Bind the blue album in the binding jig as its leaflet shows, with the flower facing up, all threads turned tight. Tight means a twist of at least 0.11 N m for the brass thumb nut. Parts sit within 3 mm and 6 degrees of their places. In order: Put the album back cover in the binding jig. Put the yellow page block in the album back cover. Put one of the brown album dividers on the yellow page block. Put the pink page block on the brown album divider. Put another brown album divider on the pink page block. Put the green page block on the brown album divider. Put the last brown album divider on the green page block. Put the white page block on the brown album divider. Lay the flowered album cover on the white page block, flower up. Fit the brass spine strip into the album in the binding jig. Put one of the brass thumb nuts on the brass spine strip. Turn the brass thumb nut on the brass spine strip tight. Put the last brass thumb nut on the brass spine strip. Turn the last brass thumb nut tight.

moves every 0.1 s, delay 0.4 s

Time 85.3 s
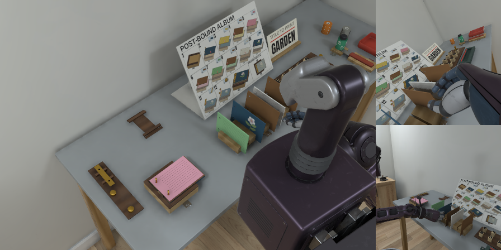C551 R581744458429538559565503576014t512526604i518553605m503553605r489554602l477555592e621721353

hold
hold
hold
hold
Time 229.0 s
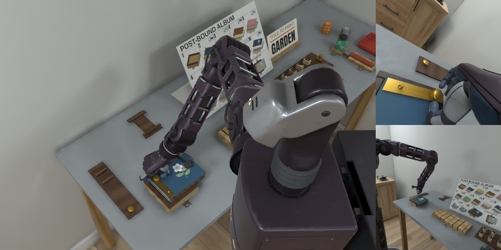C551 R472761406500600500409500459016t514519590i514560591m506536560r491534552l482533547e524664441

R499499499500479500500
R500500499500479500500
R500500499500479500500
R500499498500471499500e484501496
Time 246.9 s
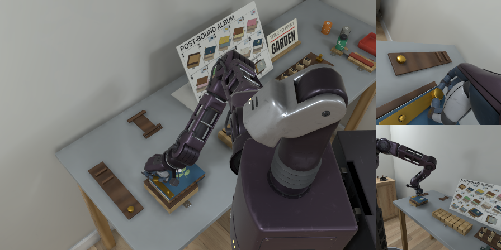C551 R472762406500600500404500528009t514524590i515554591m506537553r492535547l482535543e528673438

R500499499500475500500m500500505r500500505l500500503
R499500499500484500500m500500504
R499500499500485500500r500499503l500500501
R500500499499485500500m500500502l501499502
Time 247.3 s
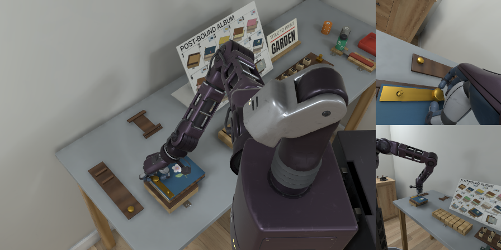C551 R472762406500600500404500472016t514519590i514559592m506537558r492534551l482534546e527666440

R500499499500485499500
R499499498500486499500
R498499499500485500500
R500500498500484500500
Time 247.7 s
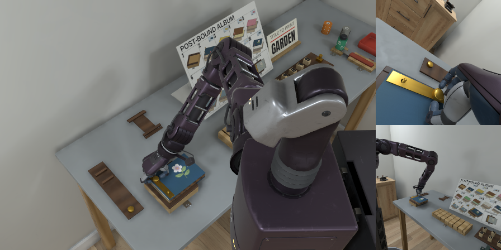C551 R472762406500600500413500451016t514520590i514560592m506537562r492534555l482533549e525665440

R500500499500483500500
R500500499500483500500
R501500499500483500500e491500498
R501500499500483499500
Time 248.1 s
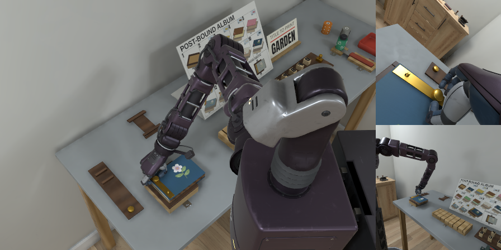C551 R471761406500600500426500433016t514520590i514560592m506537562r492534555l482533550e519662440

R501500499500480499500
R499499498500466500500
R499500498501452500500
R499500498501446500500
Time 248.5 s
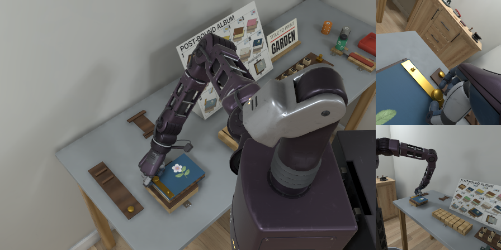C551 R471762406500600500445500417016t514520590i514560592m506537562r492534555l482533550e514661439

R500500498500445500500
R501499498500444499500
R501499498501444499500e469509482
R500499498501444500500
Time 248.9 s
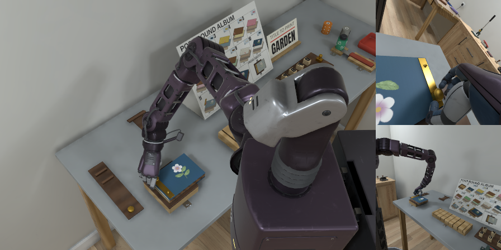C551 R471762406500600500501500400016t514520590i514560592m506537562r492534555l482533550e504663436

R501500497500445500500
R501500497500449500500
R501500497500456500500t501505500i501495500
R501500498500472500500
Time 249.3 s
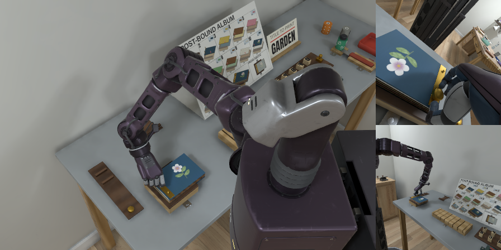C551 R472761406500600500573500431016t514520590i514560592m506537562r492534555l482533550e492666429

R501500498500486499500i501495500
Rt500502500i500495500
R501499499500499500500i499500500
Rt500499500i500499500
